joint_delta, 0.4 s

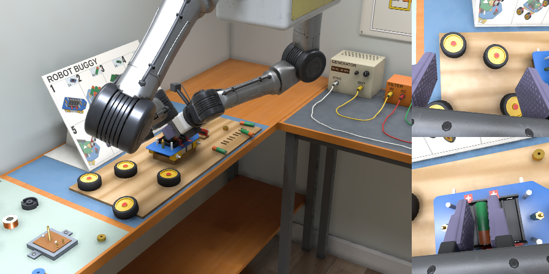R joints 2 13 -64 93 -42 -64 -102, 345 -6 940, 76 1 -64, 1 -100 0, 20. L joints -5 55 -58 125 -32 -51 -100, 311 224 1038, 78 -17 -61, -21 -98 0, 94. Torso joints 639. Base. Camera -602 1199 1672, 51 -74 -44, -83 -56 -1

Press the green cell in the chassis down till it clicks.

R498504500522505486487500 B500500500
